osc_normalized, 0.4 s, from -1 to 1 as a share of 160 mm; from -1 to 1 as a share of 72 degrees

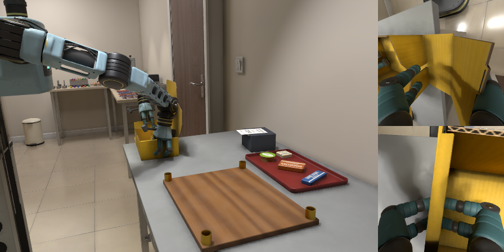R 483 -48 4, -25 -6 -97, -6 100 -5, 3, tips 19 -11 107, 19 8 105, -19 4 104, -19 -17 108. L 512 251 51, 4 -46 -89, 12 88 -45, 75, tips 19 45 131, 19 -46 131, -19 -46 131, -19 46 131. Base. Camera 236 -1130 401, 32 92 -24, 94 -34 -4

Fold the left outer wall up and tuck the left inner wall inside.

[0.000, 0.000, 0.000, 0.000, 0.000, 0.000, 1.00, 0.000, 0.000, 0.000, 0.000, 0.000, 0.000, 0.000, 0.000, 0.000, 0.000, 0.000, 0.000, -0.020, -0.245, 0.233, 0.122, -0.027, 0.013, -0.33, 0.000, 0.000, 0.000, 0.000, 0.000, 0.000, 0.000, 0.000, 0.000, 0.000, 0.000, 0.000, 0.000, 0.000, 0.000]
